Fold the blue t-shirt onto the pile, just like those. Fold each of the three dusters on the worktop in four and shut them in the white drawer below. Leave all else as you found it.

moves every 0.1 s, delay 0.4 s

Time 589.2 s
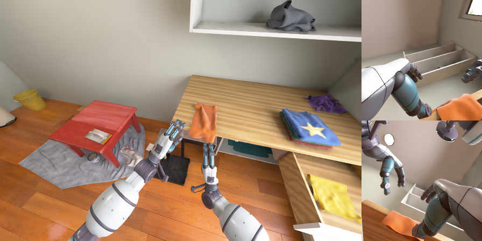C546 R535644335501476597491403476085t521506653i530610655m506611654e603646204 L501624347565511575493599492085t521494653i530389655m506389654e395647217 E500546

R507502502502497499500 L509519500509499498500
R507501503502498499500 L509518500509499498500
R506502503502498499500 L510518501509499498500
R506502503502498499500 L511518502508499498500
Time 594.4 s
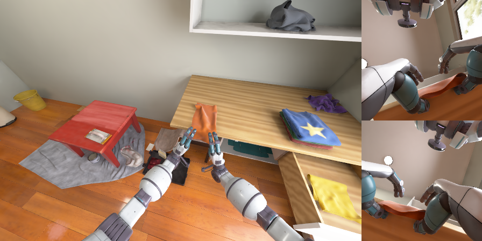C546 R544641354485453587487413452059t521518653i530598655m506596654e606644230 L519641361558454567513587548058t521481653i530402655m506404654e436652250 E500546

R499501498t500504500i500494500m500495500 L500502498t500496500i500506500m500505500
R499501498t500504500i500494500m500495500 L499502497t500496500i500506500m500505500
R499501498t500504500i500494500m500495500 Lt500496500i500506500m500505500
R500502498t500504500i500494500m500495500 L499501498t500496500i500506500m500505500
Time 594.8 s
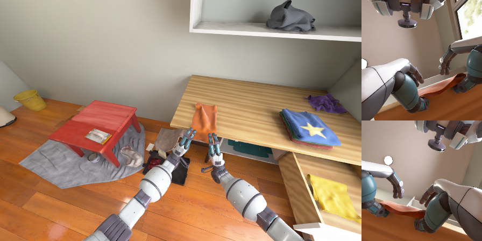C546 R544642353485453587487414452047t521523653i530591655m506590654e606644230 L518642360558454567513587548047t521477653i530409655m506410654e436652249 E500546

R500502498t500505500i500494500m500495500 L500501498t500496500i500506500m500505500
R499502498t500505500i500494500m500495500 L500502498t500496500i500506500m500505500
R499501498t500505500i500494500m500495500 L499502498t500496500i500506500m500505500
R499501498t500505500i500494500m500495500 L499502498t500496500i500506500m500505500
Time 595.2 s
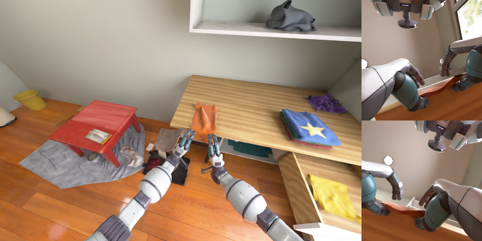C546 R544642353485453587487414452035t521528653i529583655m506583654e605644229 L518642359558454567513587548036t521473653i530417655m506417654e436652248 E500546

R500501498t500505500i500494500m500495500 Lt500495500i500506500m500505500
R500502498t500505500i500493500m500495500 L500501498t500495500i500506500m500505500
R500502498t500505500i500493500m500495500 L500501498t500495500i500507500m500505500
R499502498t500505500i500493500m500495500 L499502498t500495500i500507499m500505500
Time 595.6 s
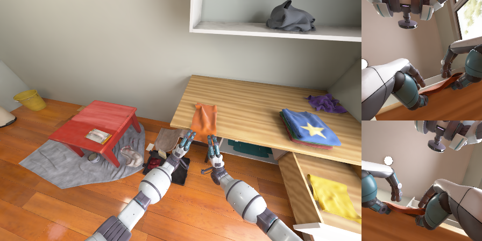C546 R543643352485453587487413452023t522533653i529576655m506577655e605644229 L518643359558454567513587548024t521468653i530424655m506423655e436653248 E500546

R499501497t500506500i500493499m500495500e503499501 L499501498t500495500i500507499m500505500
Rt500506500i500494499m500495500e503498501 L499502498t500495500i500506499m500505500
R500501498t499506500m500495500 L500501498t500495500m500505500
R499502498t499506499i500497499m500494499 L500501498t500495500m500506500
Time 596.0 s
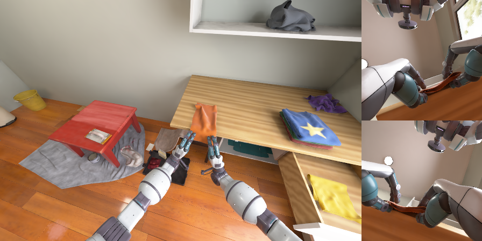C546 R543644351485453587487414452009t522540653i529568655m506571655e605645228 L518643358558454567513587548011t522462653i530432655m506430655e435653247 E500546

Rt500507499 Lt500494500
Rt500504499m500499500 Lt500493499
Rt501514495i500490496m500497498 Lt501487496i500508497m500505497
Rt503525491i499482493m501494496 Lt502476491i499516493m501509495
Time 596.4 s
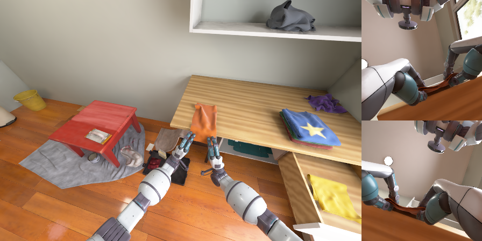C546 R543644350485453587487414452000t521545654i530564655m506564655e606644228 L517644357558454567513587548001t522458654i530438655m506435655e435653247 E500546

Rt504532487i498477490m501491495 Lt503468487i498522490m501511494
Ri498478490
hold
hold
